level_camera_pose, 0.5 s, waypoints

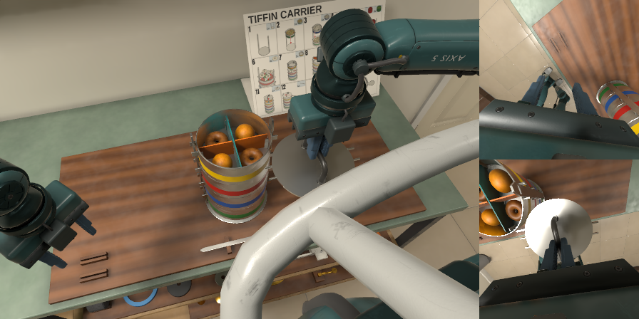R 126 437 310, 1 100 0, 97 -1 24, 9. L -286 509 171, 0 100 0, 53 0 85, 55. Base. Camera 748, -1 83 55, 100 2 0
R532609327501600500597499524009 L429627293500600500553500585055 B500500500

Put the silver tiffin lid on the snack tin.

R504599332501600500597499524000
